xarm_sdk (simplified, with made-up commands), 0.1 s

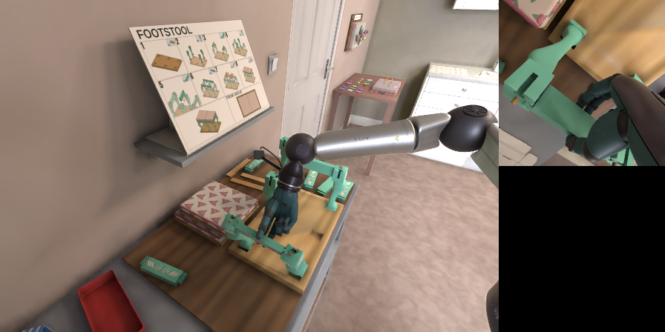R 585 -82 179, 17 89 -43, -3 -43 -90, 33, tips 15 22 124, 23 70 125, 6 69 126, -10 43 56, -22 42 51. Base. Camera 471 314 659, 30 -78 -55, -93 -36 1
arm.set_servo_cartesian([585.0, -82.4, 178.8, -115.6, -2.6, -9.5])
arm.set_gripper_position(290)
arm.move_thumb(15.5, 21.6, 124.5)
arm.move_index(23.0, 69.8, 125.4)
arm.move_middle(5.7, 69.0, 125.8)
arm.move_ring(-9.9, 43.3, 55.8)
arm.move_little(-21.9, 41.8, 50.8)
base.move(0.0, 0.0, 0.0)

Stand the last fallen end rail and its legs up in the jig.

arm.set_servo_cartesian([584.6, -85.4, 180.6, -113.5, -2.7, -9.1])
arm.set_gripper_position(159)
arm.move_thumb(14.9, 45.4, 118.3)
arm.move_index(22.8, 58.1, 122.6)
arm.move_middle(5.5, 56.8, 121.5)
arm.move_ring(-10.0, 43.5, 55.6)
arm.move_little(-21.5, 41.8, 50.8)
base.move(0.0, -0.2, 0.0)
